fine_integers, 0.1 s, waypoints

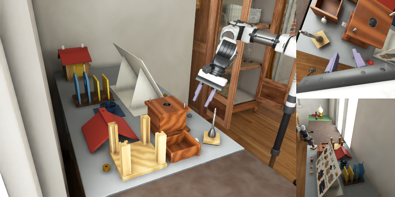R 747 2 880, 39 4 -92, 68 -69 26, 43. Base. Camera 1151 784 1288, -20 -88 -42, -97 22 0
74745,164,87989,27179,11860,5718,4295,0,0,0

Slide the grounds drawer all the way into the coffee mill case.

75750,2673,89807,23231,16931,4724,4294,-1,1,0
